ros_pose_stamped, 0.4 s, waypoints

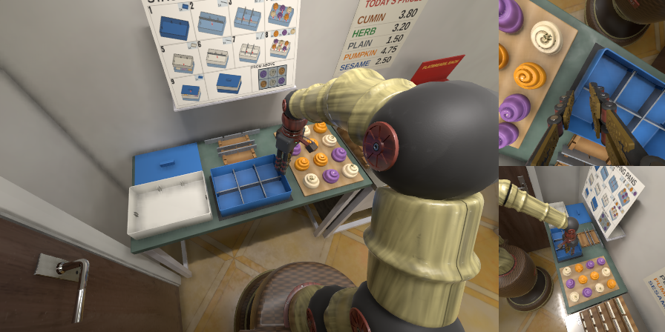R 509 45 105, -4 1 -100, -73 69 4, 27. Base. Camera 48 190 769, 57 -2 -82, -3 -100 0
pose: {position: {x: 0.5090, y: 0.0445, z: 0.1055}, orientation: {x: 0.395, y: -0.918, z: -0.014, w: 0.017}}
gripper: {position: 0.0268}
base: {forward: 0.0000, left: 0.0000, turn_left: 0.000}

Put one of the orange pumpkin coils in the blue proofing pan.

pose: {position: {x: 0.5607, y: -0.0316, z: 0.0896}, orientation: {x: 0.626, y: -0.779, z: -0.022, w: 0.020}}
gripper: {position: 0.0699}
base: {forward: 0.0006, left: 0.0002, turn_left: 0.000}
